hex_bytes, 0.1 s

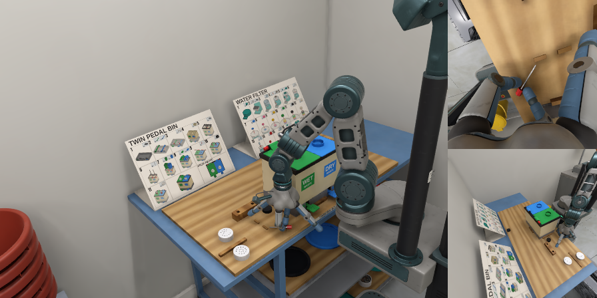R 125 886 1053, 0 100 0, 44 0 90, 11, tips 0 -15 157, 124 0 138, 0 15 157, -124 0 138. Base. Camera 926, -5 48 88, 100 10 0

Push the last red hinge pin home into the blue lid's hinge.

7D78067DF800800800DE4800800800800800800800800800800800800800800800
